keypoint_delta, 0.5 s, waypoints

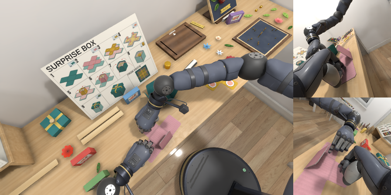R -26 617 126, -1 99 -14, -65 -11 -75, 0, tips 21 44 80, 17 47 124, 6 44 75, -10 40 66, -22 39 59. L -21 643 49, 33 86 39, -56 51 -65, 0, tips 21 -44 81, 17 -49 125, 6 -43 75, -10 -40 66, -23 -39 60. Base. Camera 653, -6 91 41, 100 6 0

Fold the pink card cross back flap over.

R431500505542489570542502570t500500500i500501501m500500500r500500500l500500500 L499508500500501497500502498t500500500i502511496m500500500r500500500l500501500 B500500500
